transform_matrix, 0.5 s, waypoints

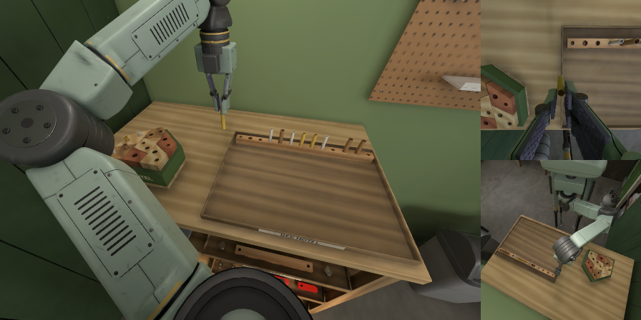R 703 71 203, 0 -1 -100, -19 -98 1, 11. Base. Head 2 45. Camera 238 3 450, 71 2 -70, 3 -100 0
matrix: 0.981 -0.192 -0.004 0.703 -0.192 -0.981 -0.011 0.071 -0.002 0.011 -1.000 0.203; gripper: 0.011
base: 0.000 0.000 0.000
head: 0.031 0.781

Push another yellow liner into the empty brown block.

matrix: 0.982 -0.191 -0.006 0.697 -0.191 -0.982 -0.005 0.264 -0.005 0.006 -1.000 0.202; gripper: 0.009
